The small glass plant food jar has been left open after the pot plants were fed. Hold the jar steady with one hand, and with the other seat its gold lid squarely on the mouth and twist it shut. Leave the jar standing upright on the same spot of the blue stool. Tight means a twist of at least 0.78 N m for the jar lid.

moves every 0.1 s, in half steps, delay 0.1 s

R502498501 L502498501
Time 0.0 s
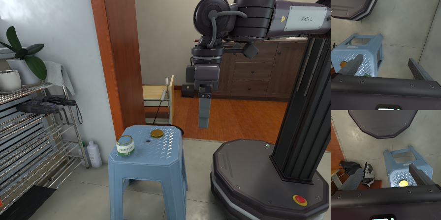C525 R550549430500600500480500402110e626492477 L521546343500600500480500402110e606491369

R497496501499492502500 L501498503500492500500
R491492501495480507500 L499496504500478500500
R484486503492464512500 L498496506500462500500
R478480503490448516500 L499494510500450500500
R472474501493436521500 L498494512500438500500
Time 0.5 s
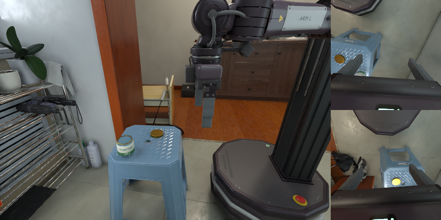C525 R546547430493600494507495400110e630491476 L521545344500600500506500400110e607491368

R468470501493424527500 L496494511500428500500
R463468504495418532500 L495494513500422500500
R463466504498416535500 L495492513499420502500
R461464503502416541500 L495492513499420502500
R461464501504418544500 L495492513500420500500
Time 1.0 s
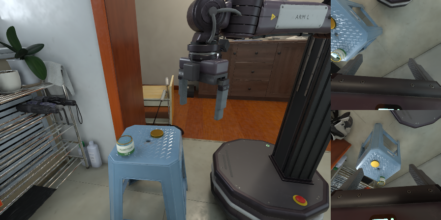C525 R536538430473594479574506433110e634490473 L519543347500600500572500430110e608491365

R461464503509420546500 L495492513500420500500
R461464503513424547500 L495494513500420500500
R463464504516426550500 L495494513500418500500
R465464503517428553500 L495492515500420500495
R464464504521430556500e474480586 L488486528500426500500
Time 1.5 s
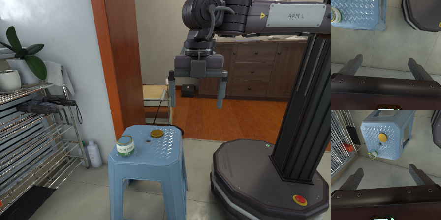C525 R525528431453581463586550501110e628489491 L518542351500600500600500500110e607491360

R463462504524432559500e476478574 L478478550500434500492
R463462502527436561500 L466468571500442500500
R464462504531440564500 L456458588500448500497
R464462504532444566500 L453454598500450500500
R464460504536448568500 L452454600500450500497
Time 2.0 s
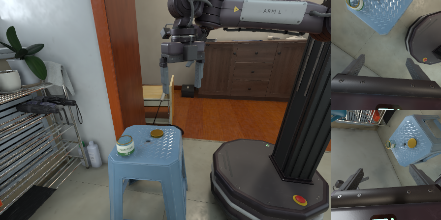C525 R514518432438560450528577558110e622482509 L508533371500600499585500553099e593492352

R464460504537452568500 L452456600502452501500
R464460504539456571500e484482526 L452454600502452501497
R464460504540462572500e485486518 L452454600502452501500
R466462505542466572500e481486517 L452454600502452501497
R471464505539472569500 L455456597500452500500
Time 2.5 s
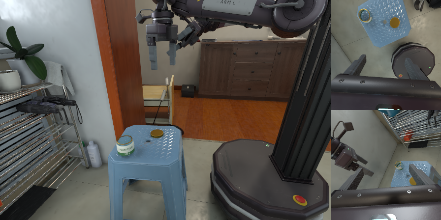C525 R504507434427536442457543580110e618477517 L494521399500600500553500585090e569487359

R475468504536478561500 L457456593500454500500
R480474502530484549500 L461462580501460503500
R485480501522490535500 L469468563501468503500
R494488500514494522500 L482480538502480501500
R499494497 L495490513502492501497
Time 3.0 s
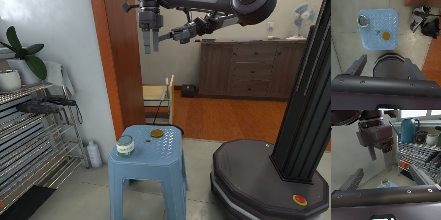C525 R499501435424521438437501578110e614475519 L485512419500600500522500598090e555479372

L503498499500500500497
L503498497500502500497
hold
hold
L501500498
hold
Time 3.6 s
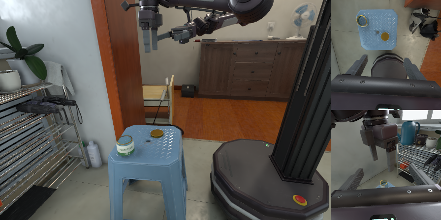C525 R499501435424521438437500578110e614475519 L485512419500600500522500598087e554478372

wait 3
L503498499
R503498497 L503498497
hold
L503498497
R503498499
hold
hold
R501504498 L501502498
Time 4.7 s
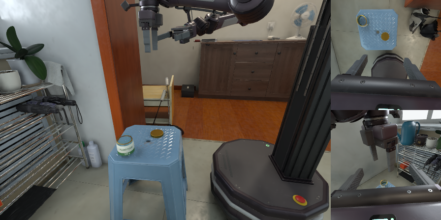C525 R499501435424521438437500578110e614475519 L485512418500600500522500598087e555479372

R501510498e499516497 L501510498e502514505
R503518499e499526497 L503518499e502524505
R503526499e498530499 L503526499e501530504
R501532498e496534499 L503532499e499532504
R501538498e496540499 L503540499e499538504
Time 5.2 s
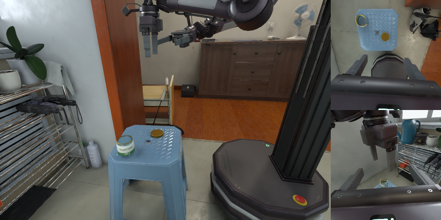C525 R499508435424521438437500578110e614481519 L485518418500600500522500598087e555485372

R503544499e499544497 L501544498e501540504
R503548499e499544497 L501548498e502542505
R503546499e497544497 L503546499e501540504
R501544498e497542497 L503542499e499540504
R501540498e496542499 L501538498e499538504
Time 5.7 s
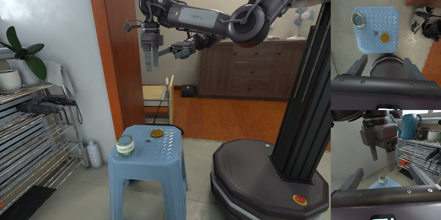C525 R499521435424521438437500578110e614493518 L485531419500600500522500598087e556497373

R503538499e496542499 L501540498e499540504
R503538499e498542499 L501540498e499540504
R503538499e496542499 L503538499e497540503
R501538498e496542499 L503538499e499540502
R501538498e496542499 L501538498e499540504
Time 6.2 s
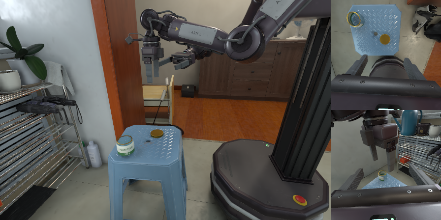C525 R499532435424521438437500578110e614504518 L485543418500600500522500598087e556508373

R501540498e496542499 L501540498e499540504
R503538499e498542499 L501538498e497540503
R503540499e498542499 L503540499e499540504
R503540499e498542499 L503540499e499540502
R501542498e497542497 L503542499e499540504
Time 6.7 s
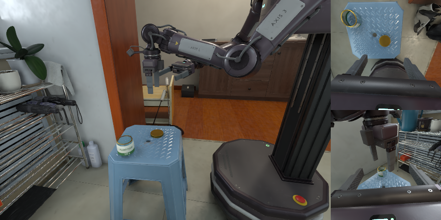C525 R499543435424521438437500578110e614516519 L485554418500600500522500598087e556520373

R501540498e496542499 L501540498e499540504
R501538498e498542499 L501536498e497540503
R501538498e498542499 L503538499e499540504
R503538499e498540499 L501538498e499538504
R503540499e498540499 L501540498e499538504
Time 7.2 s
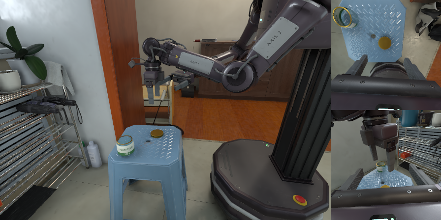C525 R499555434424521438437500578110e614527518 L485565418500600500522500598087e556531373

R500540500e498542499 L500540500e499540504
R500540500e498544499 L502540501e499542504
R501540498e498544499 L503540499e499542502
R503540499e498542499 L501538498e499540502
R503538499e498542499 L501540498e499540502
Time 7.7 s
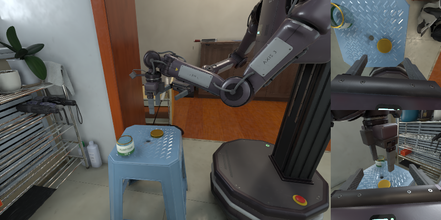C525 R499566434424521438437500578110e614539518 L485577418500600500522500598087e556543373

R501540498e498542499 L503540499e499540502
R501542498e498542499 L503540499e499540502
R500540500e498542499 L501540498e499540502
R502538501e498542499 L501538498e499540504
R503534499e498540499 L500534500e497540501
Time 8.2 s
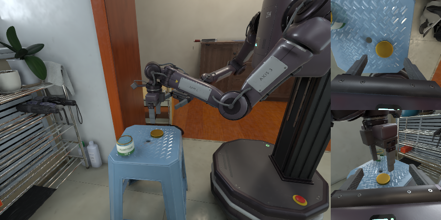C525 R499577435424521438437500578110e614550518 L485588418500600500522500598087e556554373

R501528498e497540501 L502528501e494538500
R500520500e497530501 L503520499e496528501
R502512501e498516499 L501512498e499514502
R503504499e498504499
hold
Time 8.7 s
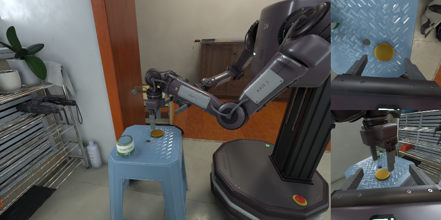C525 R499582434424521438437500578110e614556519 L485593418500600500522500598087e555560372

hold
L504522495
L506542489
L506550489
L503546492
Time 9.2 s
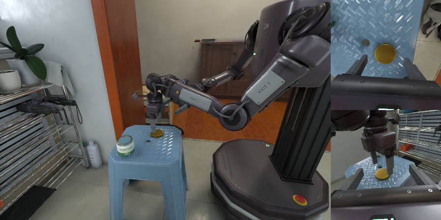C525 R499582434424521438437500578110e614556519 L486600417500600500522500598087e558562373

L503538497
L503528499
L501516498
L501504498
hold
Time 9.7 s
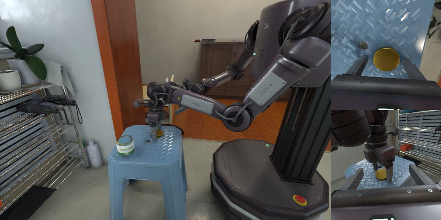C525 R499582434424521438437500578110e614556519 L486607417500600500522500598087e561563375

hold
L501498498500500500460
L501498498500500500460
L501500498500500500460
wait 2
L502498501500500500460
L502498501500500500460
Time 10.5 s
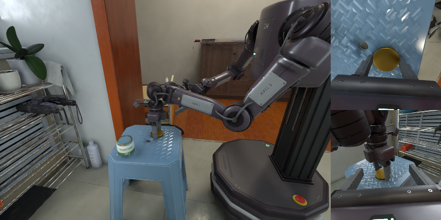C525 R499582434424521438437500578110e614556519 L486607417500600500522500598062e561563375

L500498500502500501490
R499500497 L501496498502500501490
R491504484 L498480495500500500490
R482508468 L494460492e475488487
R472512452 L488438485
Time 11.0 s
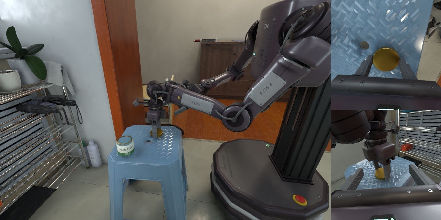C525 R497584431424521438437500578110e612558516 L485603416500600500522500598061e558562373

R463514442 L482426479
R458516434 L471424467
R454518431 L461430454e474482491
R455520429 L452444445e481486500
R454520431 L445460438e477482500
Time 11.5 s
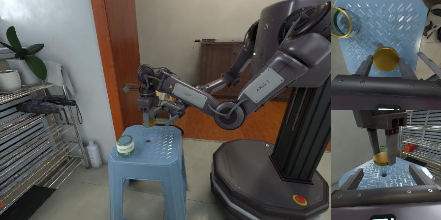C525 R485589414424521438437500578110e598565501 L476584406500600500522500598061e550557369

R452518432 L440476434
R451518434 L439488432
R452516443 L444496438
R457512453 L452498445
R464508464 L460498456
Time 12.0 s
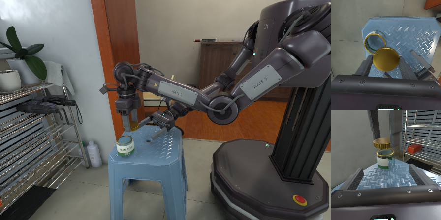C525 R471594397424521438437500578110e584564484 L460581389501600500522499598061e542550368

R473508474e464482470 L471498467
R486504486e475486487 L485498482
Re491494497
hold
hold
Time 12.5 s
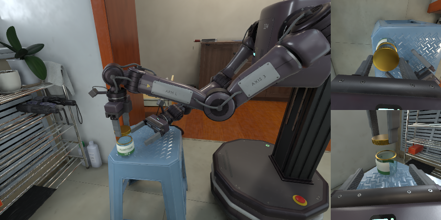C525 R467595393424521438437500578110e579562480 L456581384500600500522500598061e540548368

hold
hold
R501498503 L501496503
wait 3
R488500492500500500491
R477504481
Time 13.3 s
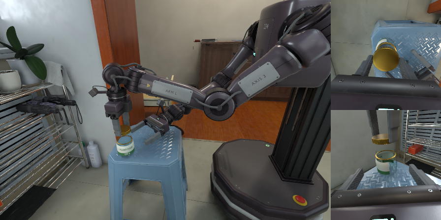C525 R467595393424521439437500578110e578561479 L456581385500600500522500598061e540548368

R484502484e472482482
Re477482505
R501498504e478482514
Re478482514
R494500494499500502491e471478498
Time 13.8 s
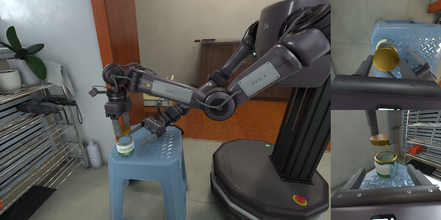C525 R463596391424521438437500578101e572557479 L456581385500600500522500598061e540548368

R476506479e468476465
R464506470500500500500e469476438
R466506471
R473506475
R479504482
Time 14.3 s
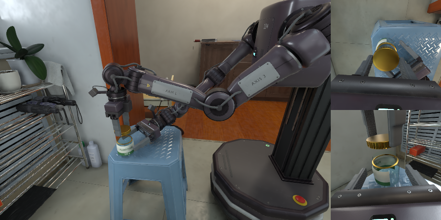C525 R456598385424521438437500578092e565551466 L456581384500600500522500598061e540548368

R487500489
R495500496
hold
R504496501
R504496501500500500460
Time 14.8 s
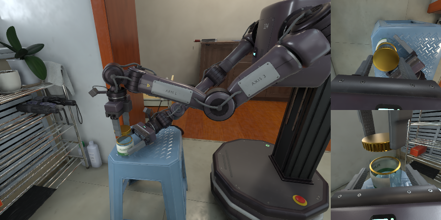C525 R453599383424521438437500578092e564548461 L456581385500600500522500598061e540548368

R504498501500500500460
R502496501500500500460
hold
R502496501500500500460
R504498501500500500460
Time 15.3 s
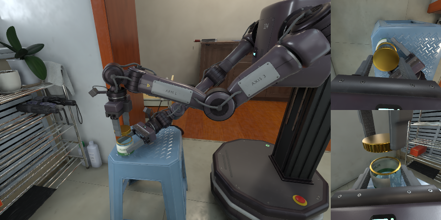C525 R453599383424521439437500578066e564548461 L456581384500600500522500598061e540548368

R504498501500500500490
R504498501500500500490
R504498501500500500490
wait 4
L504508501
L506518502
L506522502
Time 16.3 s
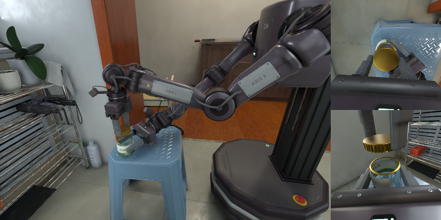C525 R453599382424521439437500578066e564549461 L456583385500600500522500598061e541549368

L504520501
L502518501
L502514501
L502510501
L502506501
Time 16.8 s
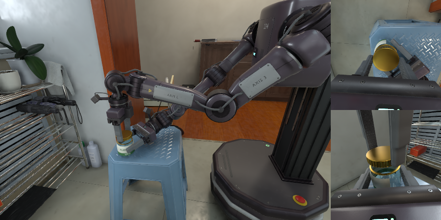C525 R453599382424521439437500578066e564549461 L456588385500600500522500598061e542550369

hold
hold
hold
L502500501
L502504501
L502506501499510502500
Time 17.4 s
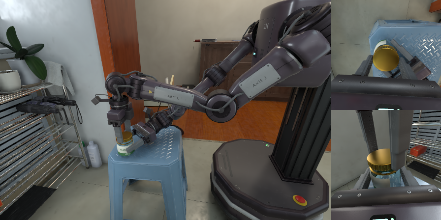C525 R453599383424521439437500578066e564549461 L456589385500600500522500598061e542550369

L502506501499528502500
R502498501 L502506501500554500500
L502506501500578500500
L502506501500592500500
L502506501500596500500
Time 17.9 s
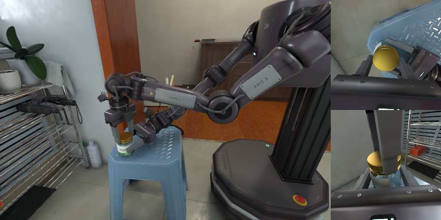C525 R453599383424521439437500578066e564549461 L456590385500600500570500572061e543551369

L502506501500596500500
L504508501500594500500
L504508501500596500500
L504506501500596500500
L504506501500596500500
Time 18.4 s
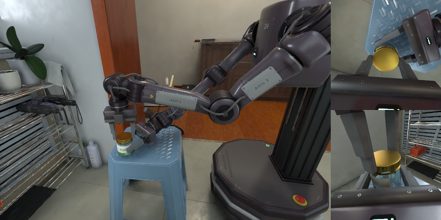C525 R453599383424521439437500578066e564549461 L456590384500600500600500491061e544552370

L504506501500596500500
L506506502500596500500
L506508502498594499500
L506508502498596499500
L506508502501594498500
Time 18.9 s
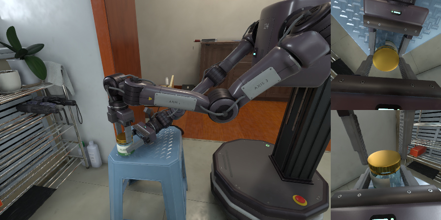C525 R453599383424521439437500578066e564549461 L456590385499600500555500417061e543550371

L506508502501586498500
L506506500498574499500
L506506500498546499500
hold
hold
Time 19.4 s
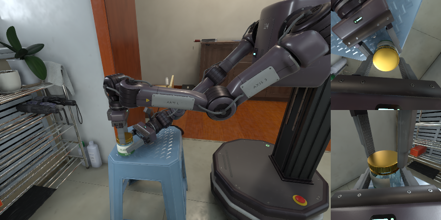C525 R453599382424521439437500578066e564549461 L456590385499600500506500400061e541549372

L502498501500500500511
hold
hold
R501498503
hold
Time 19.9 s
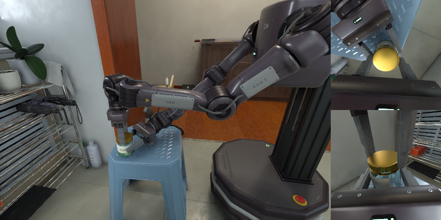C525 R453599382424521438437500578066e564549461 L456590385499600500507500400071e541549372

hold
L502498501500494500500
L504500501501462498500
L506500500501426498500
L506500500500410500500
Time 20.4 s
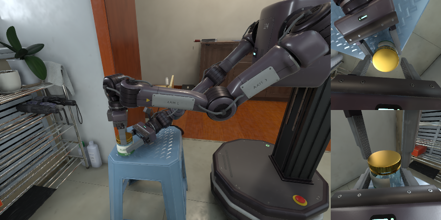C525 R453599382424521439437500578066e564549461 L456590385500600500534500406072e543550371

L502498501499406502500
L500498500500406500500
L502498501500406500500
L502498501500408500500
L502498501500408500500
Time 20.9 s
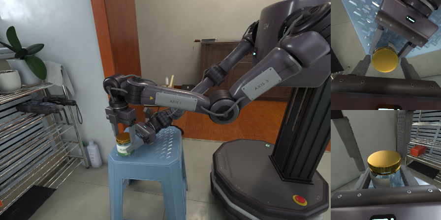C525 R453599383424521439437500578066e564548461 L456590385500600500595500468072e544552370

L502498501500406500500
L502498501498406499500
L502498501498408499500
L502496501499414502460
L502498501499446502460
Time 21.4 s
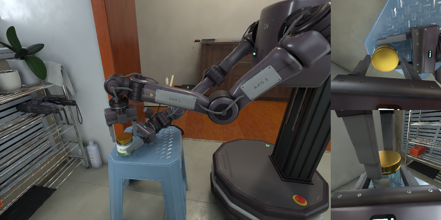C525 R453599383424521439437500578066e564548461 L456590385500600500585500552072e543551369

L502498501500482500460
L502498501500498500460
L501498503500502500490
L501498503500502500490
L501498503500500500490
hold
